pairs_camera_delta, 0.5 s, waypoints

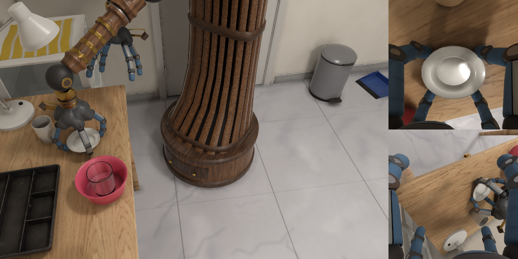R -304 -222 1235, -8 95 30, -72 15 -68, 195, tips 0 -110 179, 109 0 179, 0 109 179, -109 0 179. L -408 38 1169, 0 69 72, -53 -61 58, 110, tips 0 65 179, 63 0 179, 0 -64 179, -65 0 179. Camera 897, 0 -68 -73

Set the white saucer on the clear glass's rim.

R: position x=+0 y=+0 z=+0 thumb thumb_x=+0 thumb_y=+0 thumb_z=+0 index index_x=+0 index_y=+0 index_z=+0 middle middle_x=+0 middle_y=+1 middle_z=+0 ring ring_x=+0 ring_y=+0 ring_z=+0 | L: position x=+22 y=-33 z=-85 rotation rx=+0.0 ry=-1.1 rz=-1.5 grip=-15 thumb thumb_x=+0 thumb_y=-3 thumb_z=-1 index index_x=-3 index_y=+0 index_z=-1 middle middle_x=+0 middle_y=+4 middle_z=+0 ring ring_x=+3 ring_y=+0 ring_z=-1
